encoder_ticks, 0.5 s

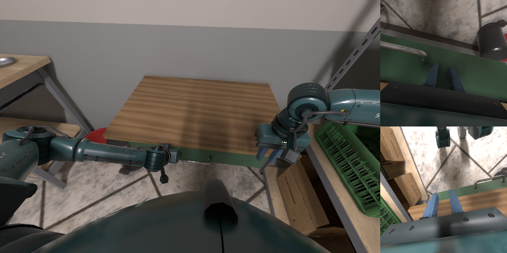R joints 103 50 -111 123 -88 77 -109, 368 -185 908, -1 0 -100, 0 100 0, 26. L joints 56 43 -101 112 11 -68 95, 448 156 731, 63 0 -78, -1 100 0, 26. Torso joints 366. Base. Camera 107 12 1293, 67 10 -73, 15 -99 0
3225,2619,788,3451,1050,2924,808,26,2690,2535,897,3326,2170,1273,3126,26,366,0,0,2048

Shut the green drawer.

3225,2619,788,3450,1050,2924,808,26,2688,2535,900,3326,2172,1272,3124,26,366,0,0,2048
